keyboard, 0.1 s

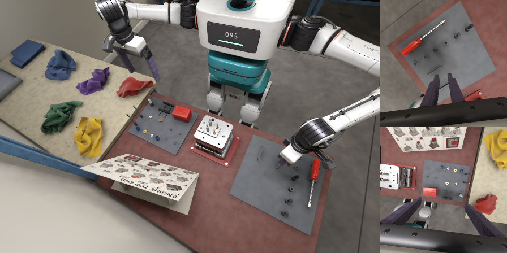R -272 507 536, 0 100 0, -88 0 48, 128. L 273 728 207, 0 100 0, -80 0 -61, 24. Base. Camera 866, -13 88 47, 99 15 0

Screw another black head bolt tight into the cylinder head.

L> d17 f8 s13 q7
